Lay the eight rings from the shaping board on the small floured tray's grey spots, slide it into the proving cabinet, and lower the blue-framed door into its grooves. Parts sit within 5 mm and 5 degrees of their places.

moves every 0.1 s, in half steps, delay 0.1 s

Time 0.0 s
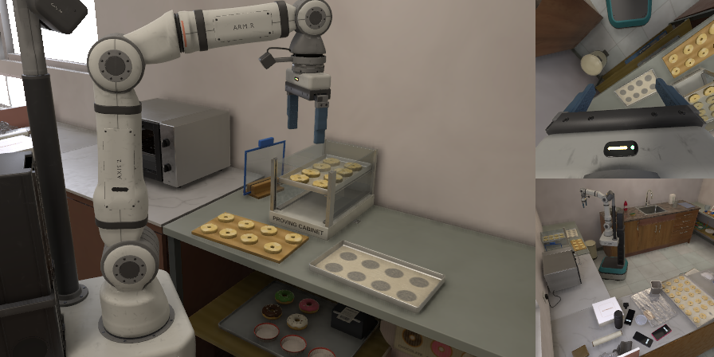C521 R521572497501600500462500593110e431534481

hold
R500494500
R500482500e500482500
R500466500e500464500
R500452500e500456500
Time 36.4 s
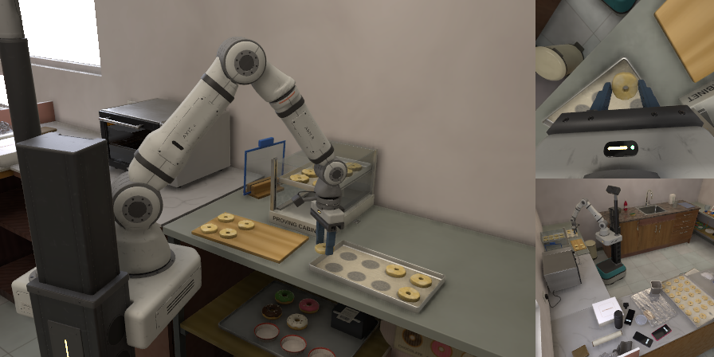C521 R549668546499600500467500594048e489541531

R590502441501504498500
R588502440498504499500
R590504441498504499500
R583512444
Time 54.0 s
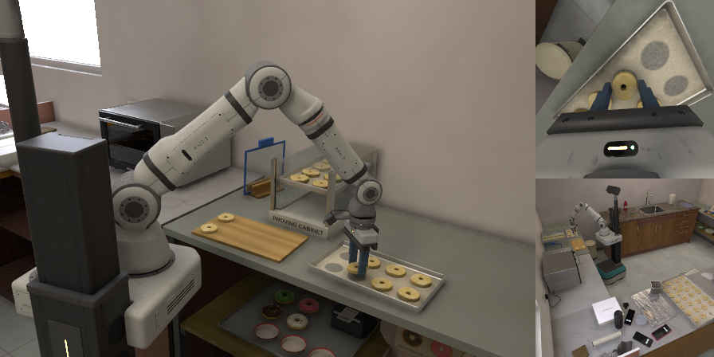C521 R565677537500600500477500597048e501552527

R498524499
R500522500500500500514
R500512500
hold
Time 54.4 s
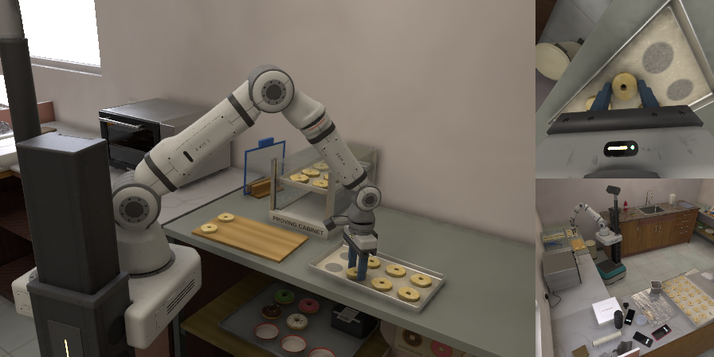C521 R565681537500600500477500597048e503554527

hold
hold
hold
R500498500
R500486500500498500500
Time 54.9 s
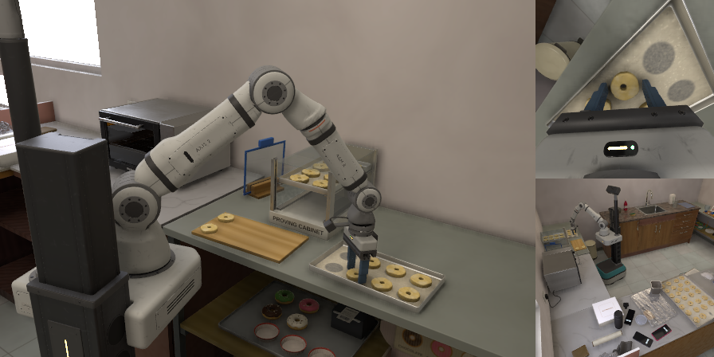C521 R565682537500600500477500597062e503554527

R496472502
R482450511500494500500
R464438523500492500500
R437452537500490500500
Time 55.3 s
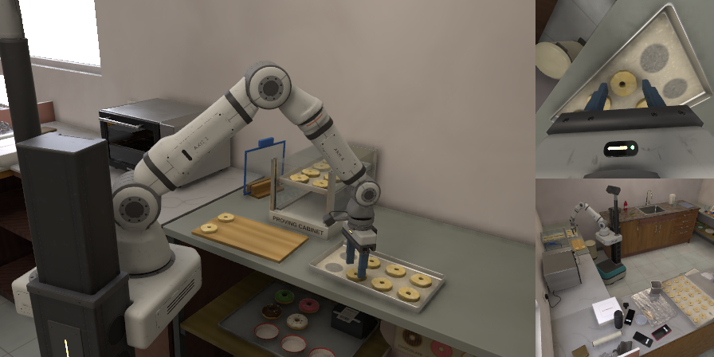C521 R562674539500600500473500596062e496547528

R415474550500490500500
R407490557500490500500
R404496557500490500500
R404498557500490500500
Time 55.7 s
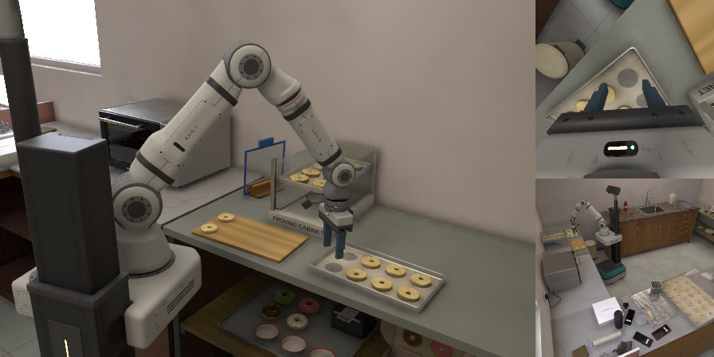C521 R547669548501600500467500594062e488540532

R404496557500492500500
R404496557502492501500
R404496557501490503500
R404498557499490502500
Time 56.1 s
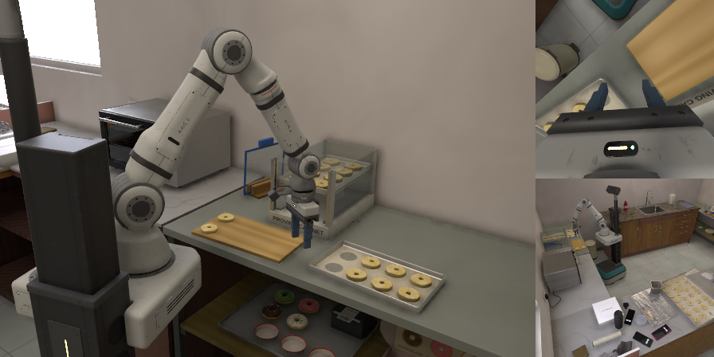C521 R523668563501600500460500592062e474533540

R406498558500490500503
R406496558502490501500
R405496556502492501500
R407498557500492500500
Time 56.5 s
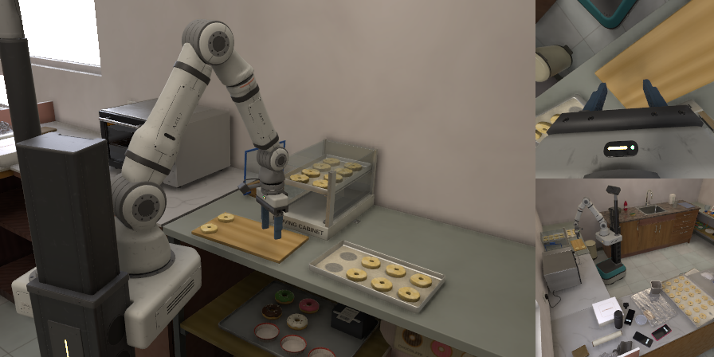C521 R505668574501600500454501589065e465530545

R406498558499490502500
R406498558501490503500
R406496558502492501500
R404498557502492501500
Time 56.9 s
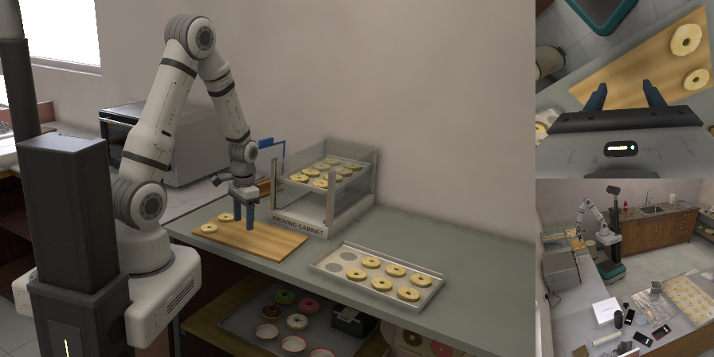C521 R482667588501600500447501585065e452528552

R406502558502490501500
R418514554500490500500
R432526546499490502500
R459534527501494503500
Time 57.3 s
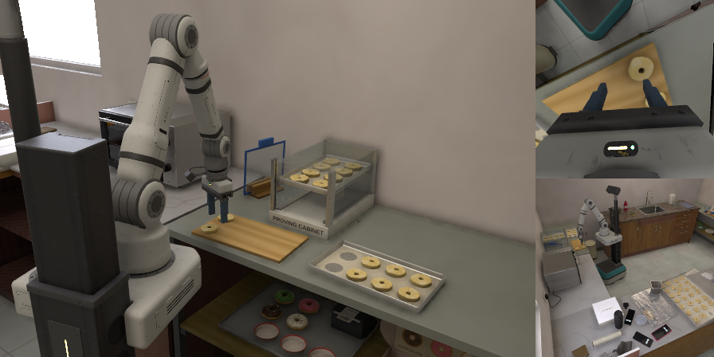C521 R463669600501600500441501581065e444530560

R484530512502496501500
R498516503
R500506500
hold
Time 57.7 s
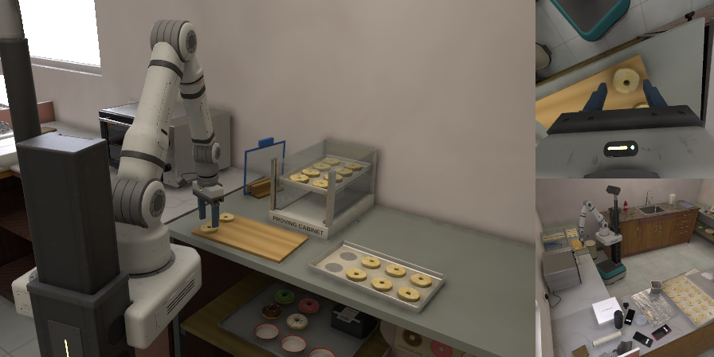C521 R459674602501600500439501579065e444532564

hold
R500510500
R497522501
R496528500499500502500
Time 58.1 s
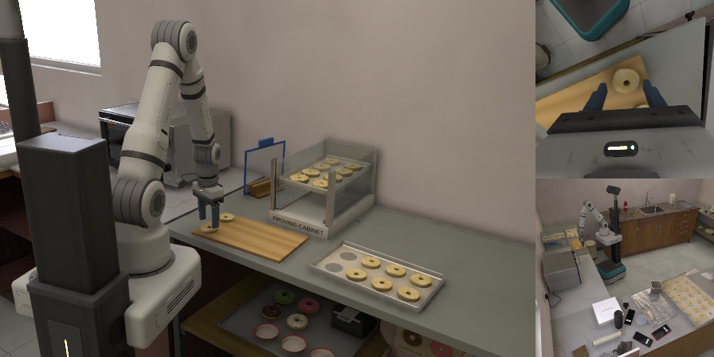C521 R459675602501600500439500579065e444532565

R497526501
R499514502
hold
R498500499
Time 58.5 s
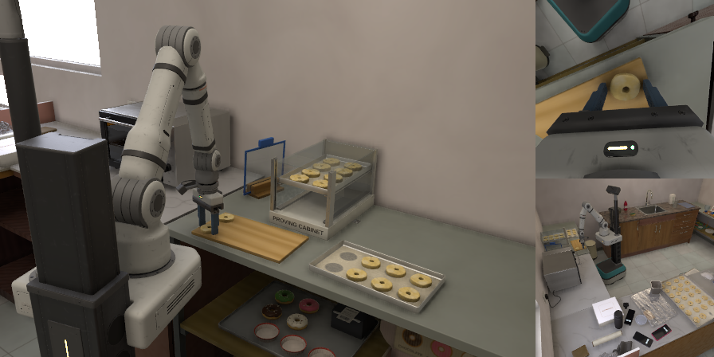C521 R458680603500600500439500579065e446536569

R500500500500500500483
R500500500
hold
hold
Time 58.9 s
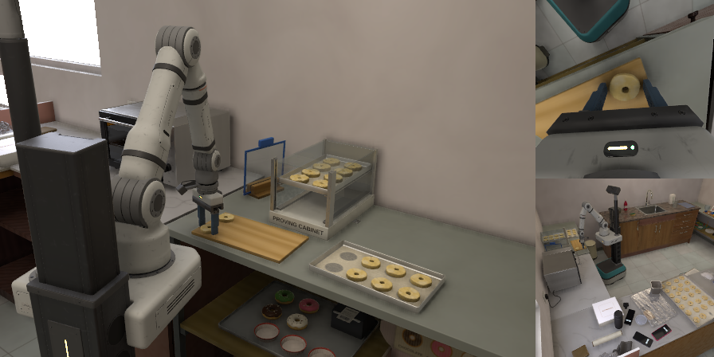C521 R458680603500600500439500579062e446536569

hold
hold
R500498500
R500486500
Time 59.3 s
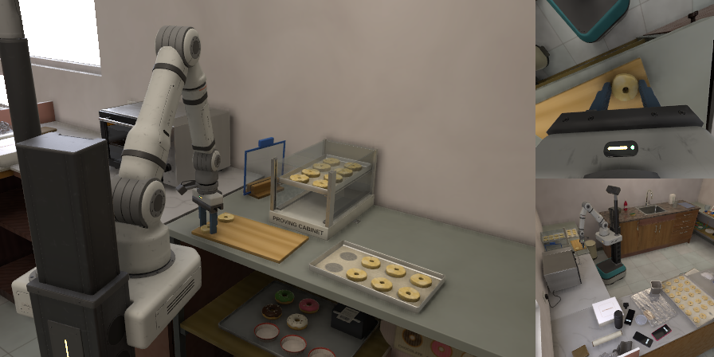C521 R458680603500600500439500579049e446536569

R502472497500502500500
R512452484500506500500
R527440469500510500500
R547454444500510500500
